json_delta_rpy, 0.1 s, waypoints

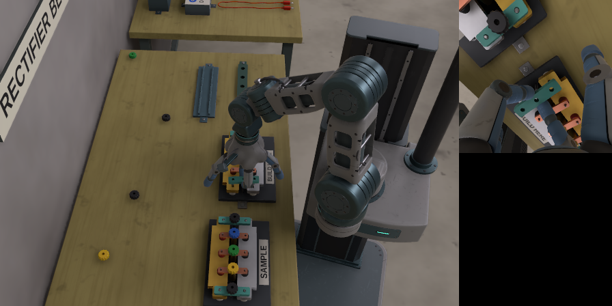R 136 -283 75, 0 0 -100, -91 -42 0, 14, tips 0 -16 157, 98 0 156, 0 17 157, -97 0 156. Base. Camera 960 -83 1122, -64 -19 -75, -30 96 1

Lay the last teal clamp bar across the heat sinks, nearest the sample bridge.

{"arm": {"position": {"x": 0.3, "y": -1.2, "z": -7.7}, "rotation": {"roll": 0.0, "pitch": 0.0, "yaw": -4.4}, "grip": 0.00, "thumb": {"thumb_x": 0.0, "thumb_y": 9.0, "thumb_z": -4.3}, "index": {"index_x": -0.3, "index_y": 0.0, "index_z": 0.1}, "middle": {"middle_x": 0.0, "middle_y": -14.1, "middle_z": -7.0}, "ring": {"ring_x": -0.1, "ring_y": 0.0, "ring_z": -0.1}}}
